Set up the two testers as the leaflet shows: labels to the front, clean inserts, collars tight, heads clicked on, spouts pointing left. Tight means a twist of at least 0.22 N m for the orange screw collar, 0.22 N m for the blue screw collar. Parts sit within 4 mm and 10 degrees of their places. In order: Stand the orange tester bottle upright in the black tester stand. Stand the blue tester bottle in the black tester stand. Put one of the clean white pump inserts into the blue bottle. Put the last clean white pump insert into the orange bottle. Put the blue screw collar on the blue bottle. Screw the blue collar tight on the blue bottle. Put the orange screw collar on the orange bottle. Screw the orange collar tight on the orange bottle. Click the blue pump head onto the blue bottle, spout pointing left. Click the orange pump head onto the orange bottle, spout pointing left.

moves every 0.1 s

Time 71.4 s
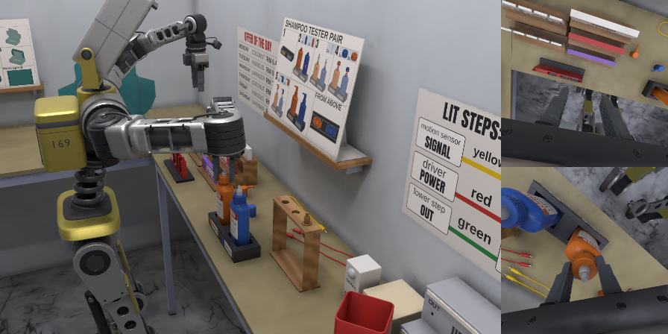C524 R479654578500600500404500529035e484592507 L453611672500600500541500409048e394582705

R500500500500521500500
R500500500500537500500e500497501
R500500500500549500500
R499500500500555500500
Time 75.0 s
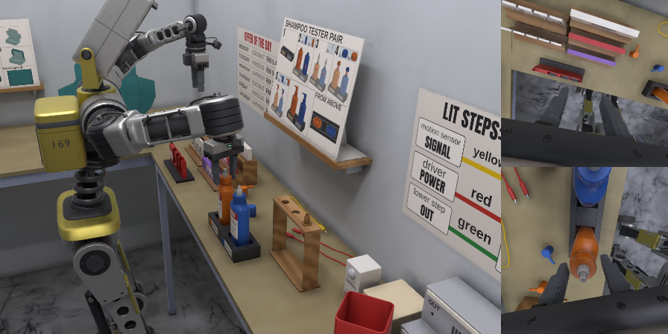C524 R479655579500600500423500436046e482582508 L453611672500600500541500409048e394582705

hold
R500500500500493500500
R500500500500477500500
R500500500500461500500
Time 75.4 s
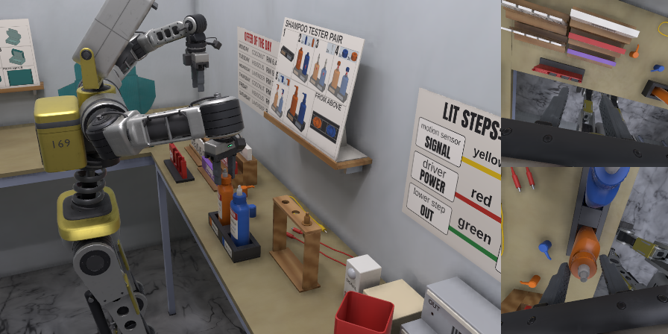C524 R479655579500600500439500421046e482583508 L453611672500600500541500409048e394582705

R500500500500449499500
R500500500500442499500e501504500
R500500499500439500500
R500500500500439500500
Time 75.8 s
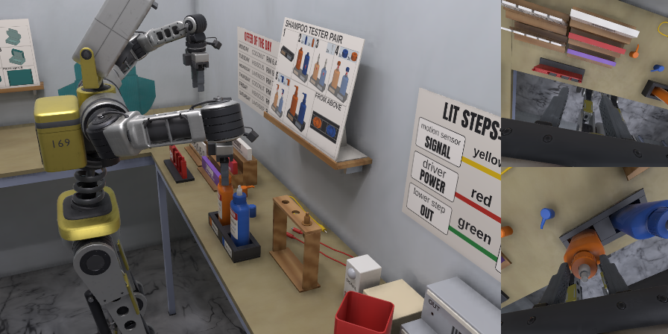C524 R479655578500600500519500402046e483585508 L453611672500600500541500409048e394581705

R500501500500440500500e500501500
R500500500500440500500
R500499500500439500500
R500500500500439500500
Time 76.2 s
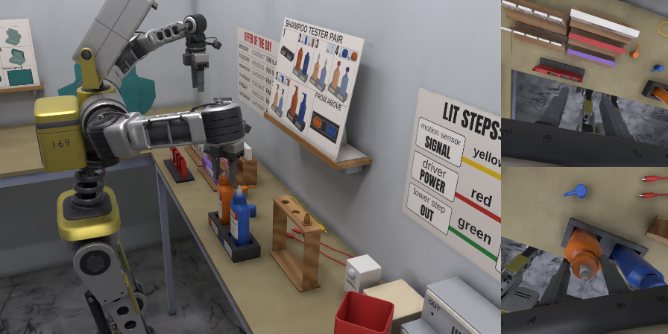C524 R479655578500600500588500453046e483586508 L453611672500600500541500409048e394582705

R500500500500440500500
R500501500500440500500e500501500
R500500500500439500500
R500500500500439500500
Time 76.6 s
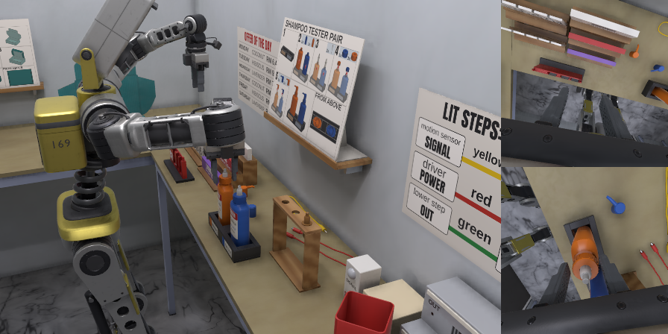C524 R479655578500600500592500539046e483588507 L453611672500600500541500409048e395582705

R500500500500440500500
R500500500500440500500
R500500500500439500500e500500500
R500500500500444500500
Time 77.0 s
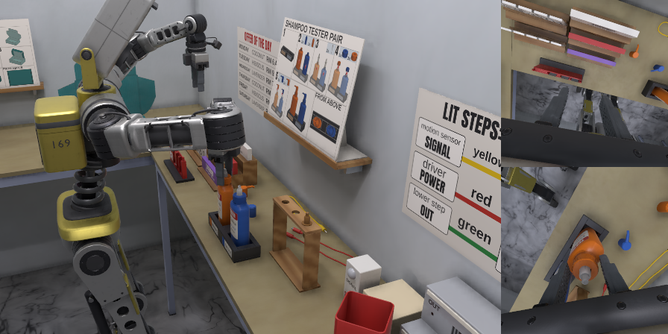C524 R479655578500600500528500596046e483590507 L453611671500600500541500409048e395582705

R500500500500453500500
R500500500500466500500
R500500500500479500500
R500500500500490500476
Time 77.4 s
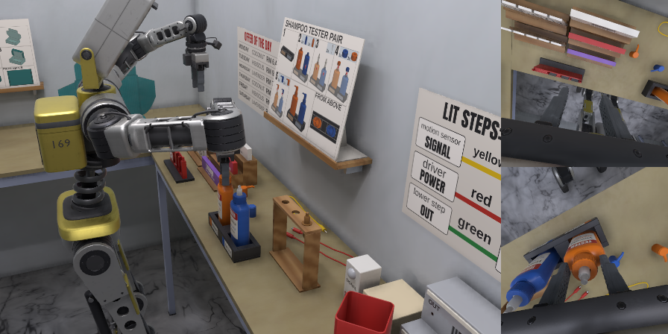C524 R479655578500600500484500599046e483590507 L453611672500600500541500409048e394582705

hold
hold
R500500500500500500500
R500500500500507500500
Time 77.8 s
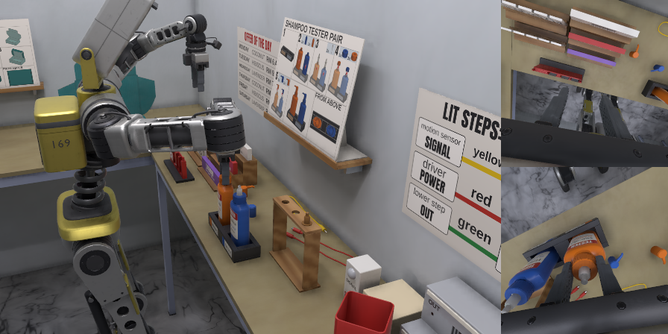C524 R479655578500600500484500599035e483590507 L453611672500600500541500409048e394582705

R500500500500523500500
R500500500500540500500
R500500500500552500500e499494501
R500500500500558500500
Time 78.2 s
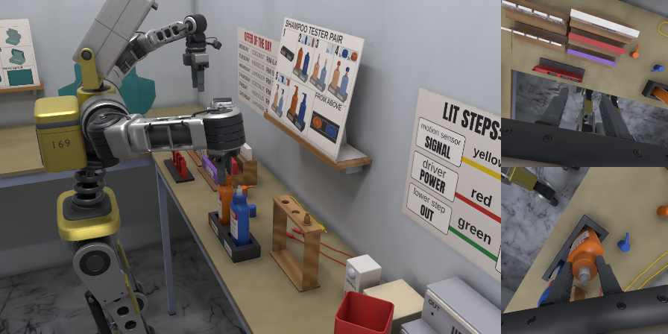C524 R479655579500600500544500590035e483590507 L453612672500600500541500409048e394582705

R500500500500560500500
R500500500500560500500
R500500499500560500500e500496501
R500500499500561500500
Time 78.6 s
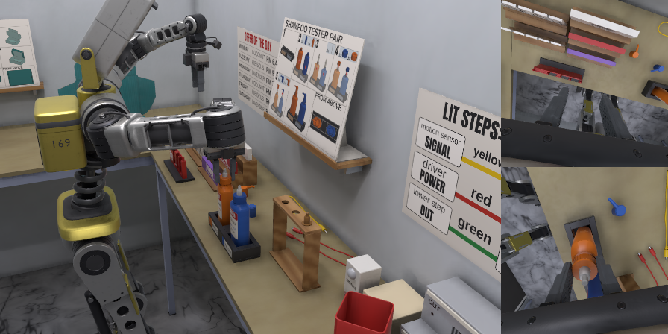C524 R479655578501600500597499523035e483588507 L453611672500600500541500409048e394581705

R499501500500561501500
R499501500500561501500e499495502
R499500500500560501500
R499500500500560501500
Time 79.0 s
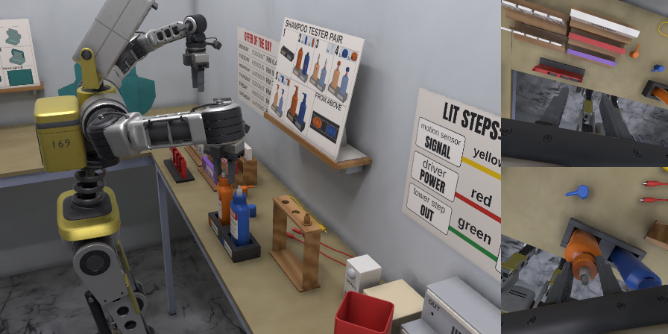C524 R479655578501600500579500439035e483586508 L453612672500600500541500409048e394582705

R499501500500561501500
R500501500500561501500e499494502
R500501500500561500500
R500501500500561500500
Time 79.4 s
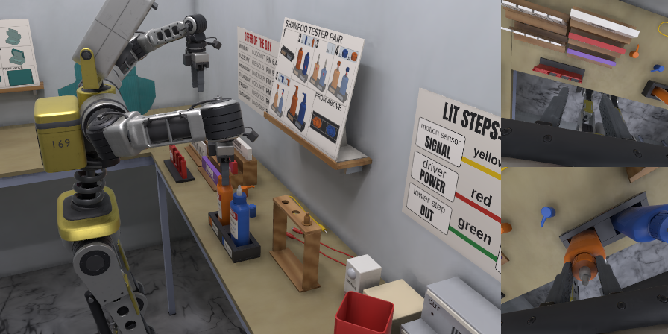C524 R479655579500600500502500400035e483585508 L453611672500600500541500409048e394582705

R500501500500560500500
R500501500500556500500
R500500500500547500500e499494502
R500500500500535500500
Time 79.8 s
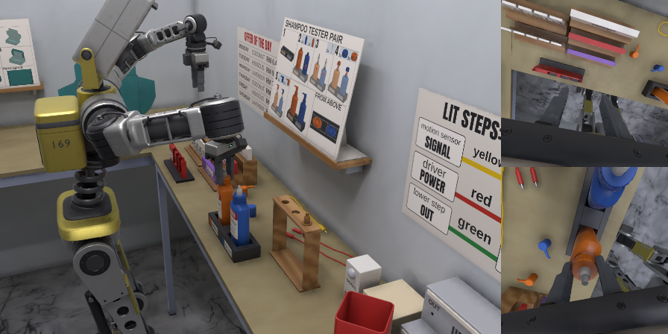C524 R479655579500600500433500426035e482583508 L453611672500600500541500409048e395582705

R500500500500521500500
R500500500500510500500
hold
hold
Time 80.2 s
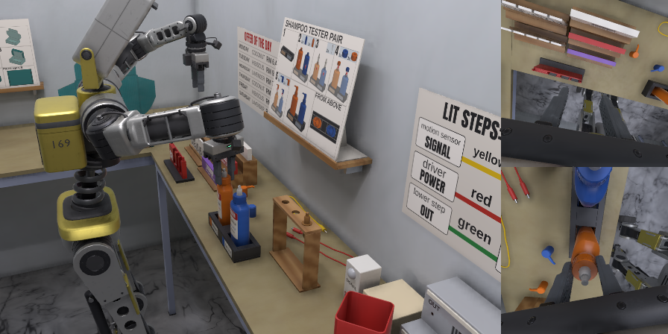C524 R479655579500600500423501436035e482583509 L453611672500600500541500409048e394582705

R500500500500500500515
R500500500500500500511
hold
hold
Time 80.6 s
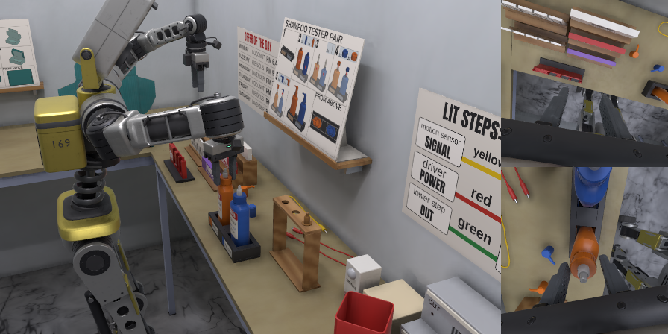C524 R479655579500600500423501436046e482583509 L453611672500600500541500409048e394582705

R500500500500498500500
R500500500499485500500
R500500500499469500500
R500500500500455500500
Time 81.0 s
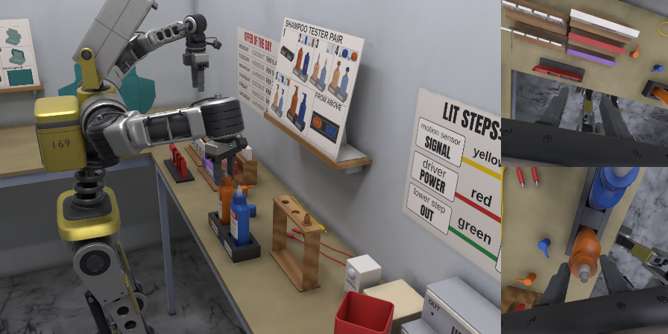C524 R479655579500600500446500416046e482583509 L453611672500600500541500409048e394582705

R500500500500446501500
R500500499500442500500e500503499
R500500500500441500500
R500500500500441500500
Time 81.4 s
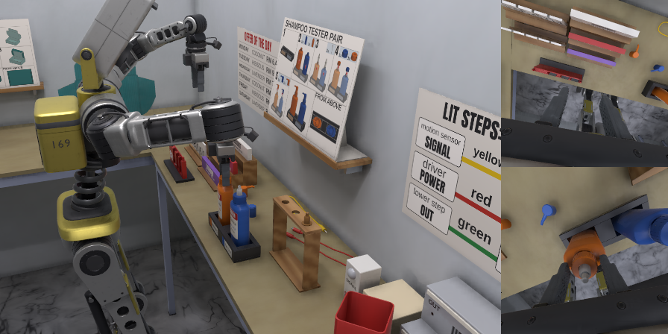C524 R479655579500600500528500404046e483585508 L453611672500600500541500409048e394582705

R500500500500441500500e501504499
R500501500500441500500
R500500500500441500500
R500500500500441500500e500502499
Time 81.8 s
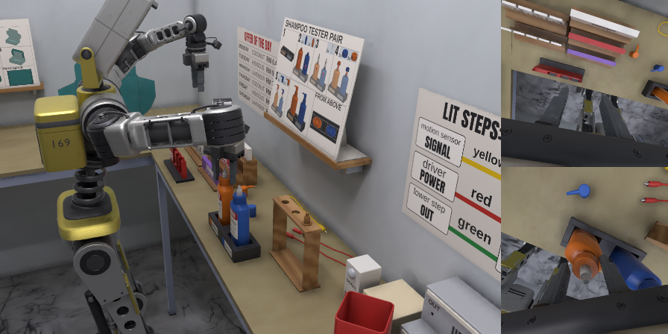C524 R479655578500600500591500459046e483587508 L453611672500600500541500409048e394581705

R500500500500441500500
R500500500500441500500
R500500500500441500500
R500500500500441500500e500501500
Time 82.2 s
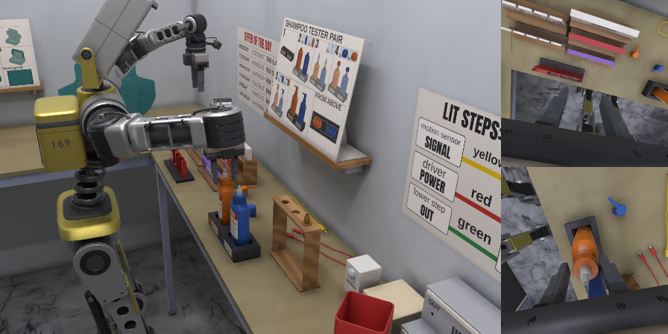C524 R479655578500600500590500543046e483589507 L453611672500600500541500409048e394581705

R500500500500442500500
R500500500500449500500
R500500500500459500500
R500500500500473500500
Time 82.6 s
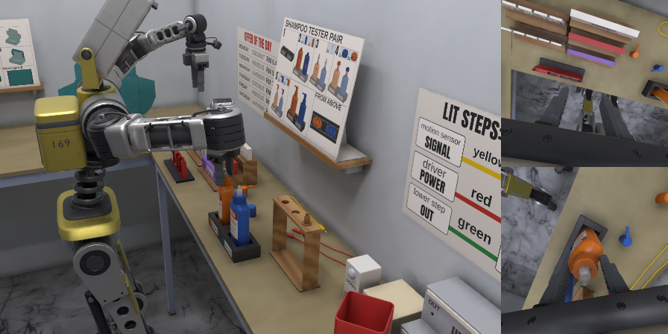C524 R479655578500600500543500591046e483590507 L453611672500600500541500409048e394582705

R500500500500485500476
hold
hold
hold
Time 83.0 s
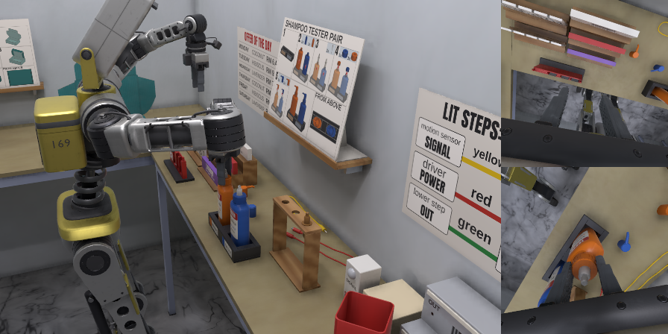C524 R479655578500600500535500594035e483590507 L453611672500600500541500409048e394582705

R500500500500502500500
R500500500500515500500
R500500500500531500500e500496502
R500501500500546500500
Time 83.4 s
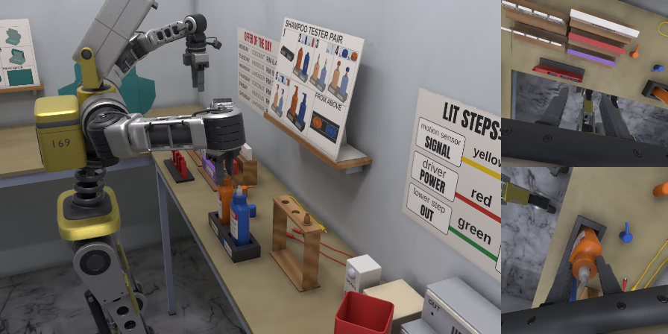C524 R479655579500600500562500579035e483590507 L453611672500600500541500409048e394581705

R500501500500555500500
R500501500500559500500e499495501
R500501499500560501500
R499501499500561501500
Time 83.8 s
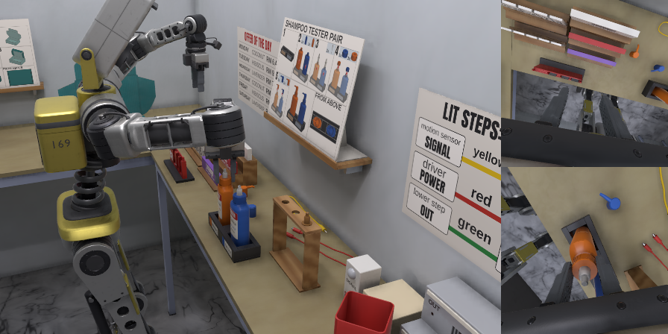C524 R479656579500600500600500504035e483588507 L453612672500600500541500409048e394582705

R499501499500561500500
R499501500500560500500e500495502
R499501500500560501500
R499501500500561501500
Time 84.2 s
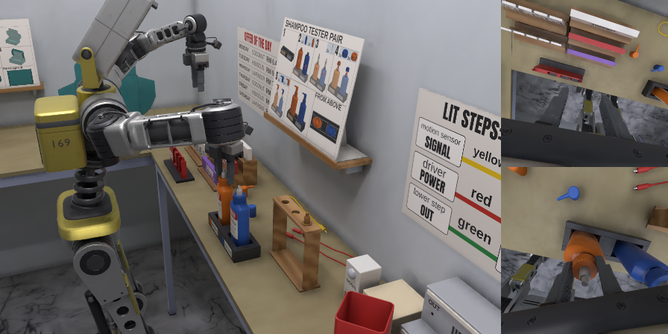C524 R479656578501600500566500425035e483586508 L453611672500600500541500409048e394581705

R499501500500561501500e499495501
R500501500500560501500
R500501500500560500500
R500501500500556500500
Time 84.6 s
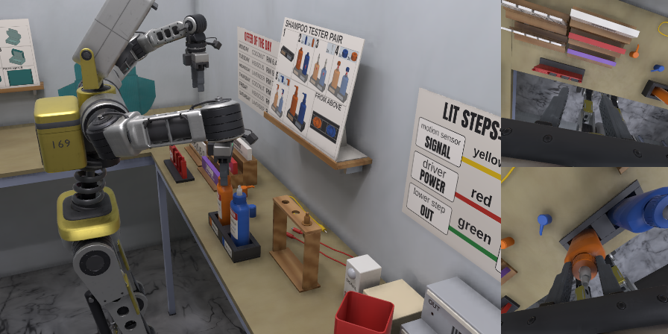C524 R479656578500600500484500401035e483585508 L453611672500600500541500409048e394582705

R500501500500551500500
R500501500500546500500e500496502
R500501500500540500500
R500501500500530500500
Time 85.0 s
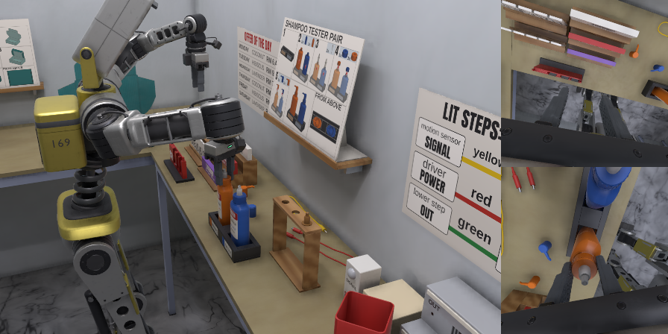C524 R479656578500600500430500429035e483584508 L453611671500600500541500409048e394581705

R500501500500521500500
R500500500500512500500
hold
hold
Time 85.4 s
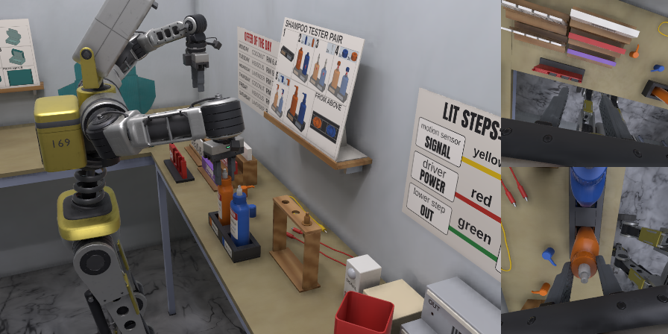C524 R479656579500600500420500439035e483583509 L453611672500600500541500409048e394581705

R500500499500508500500
R500500499500515500500
R500500499500512500500
Re499496501
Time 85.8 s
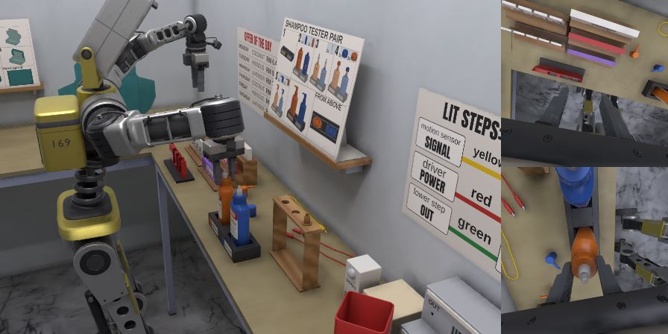C524 R479656578501600500413501450035e482583508 L453611672500600500541500409048e394581705

hold
hold
R500500500500509500500
R500500500500515501500
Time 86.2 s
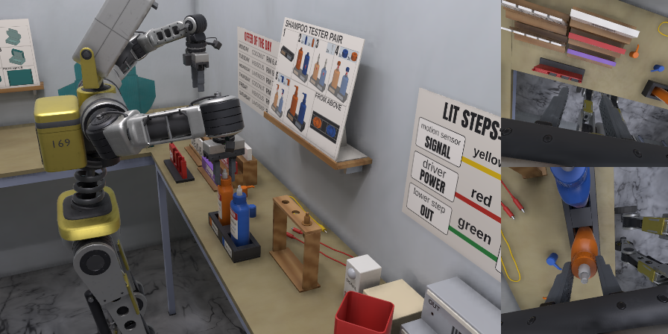C524 R479656578500600500410500456035e482582509 L453611672500600500541500409048e394581705

R499500500500513501500
hold
hold
R500500500500493500500
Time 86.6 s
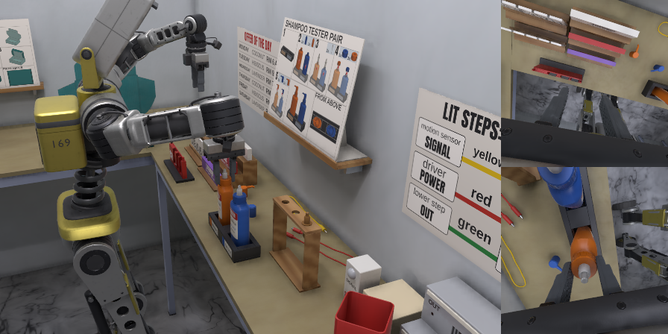C524 R479656578500600500407500462035e482582509 L453611672500600500541500409048e394581705

R500500500500485500500
R500500500500486500500
R500500500500492500517
hold
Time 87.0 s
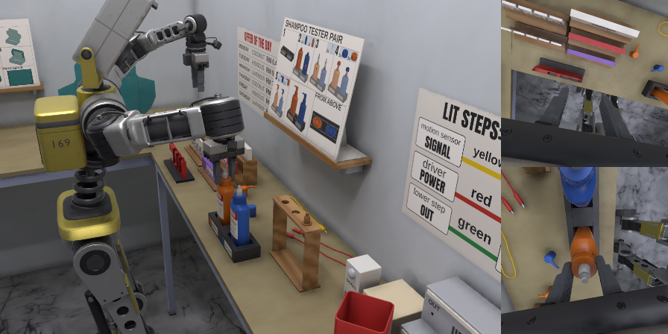C524 R479656578500600500415500448048e482583509 L453611672500600500541500409048e394581705

hold
hold
R500498500
R500488500
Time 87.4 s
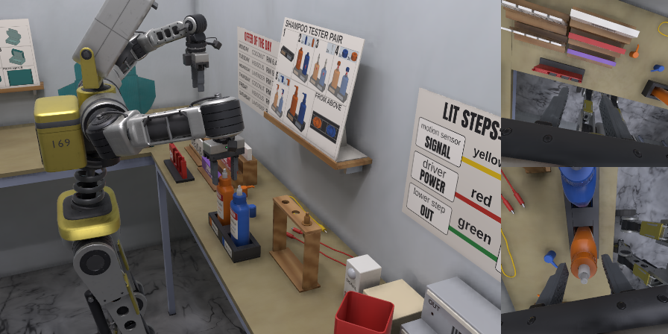C524 R479655578500600500415500447052e482583508 L453611672500600500541500409048e394581705

R500474500
R502459502500498499500
R505451505500496500503
R515458517500492500500
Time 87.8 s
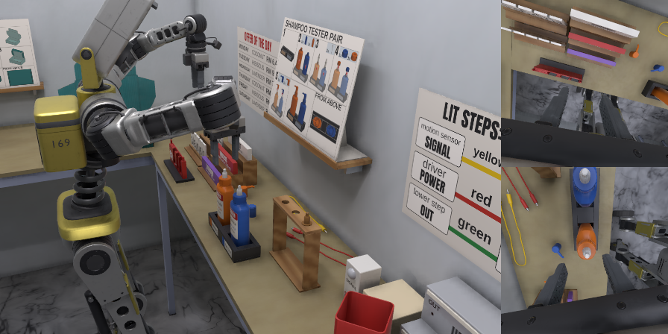C524 R481637580500600501417500444055e480577507 L453611671500600500541500409048e394581705

R527473529499490500494e504488530
R534497536499490500500e509498539
R534520536500490500500
R526540528500490500500
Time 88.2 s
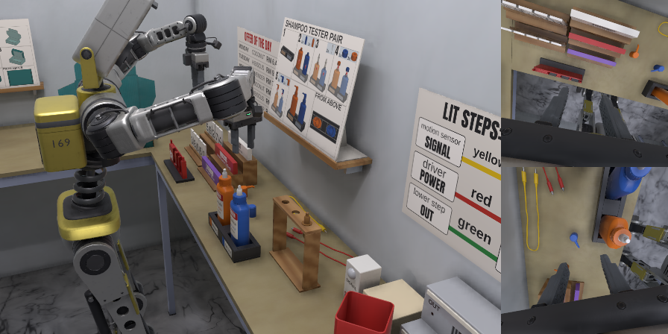C524 R494639594500600500427499432049e483576522 L453611672500600500541500409048e394581705

R519552520500491500500
R512558513501491499500
R508560508501491499500
R504559504501492499500
